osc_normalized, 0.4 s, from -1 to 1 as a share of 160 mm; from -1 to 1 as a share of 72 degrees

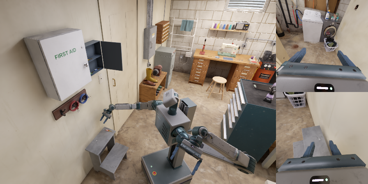R 649 -542 739, 69 29 -67, 51 -85 15, 51. L 328 515 1309, 81 45 -38, 52 -84 11, 110. Camera 694 828 2051, -29 -78 -56, -94 35 0

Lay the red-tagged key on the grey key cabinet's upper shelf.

[-0.226, -0.305, -0.477, -0.019, 0.119, 0.181, 0.08, 0.000, 0.000, 0.000, 0.000, 0.000, 0.000, -1.00]
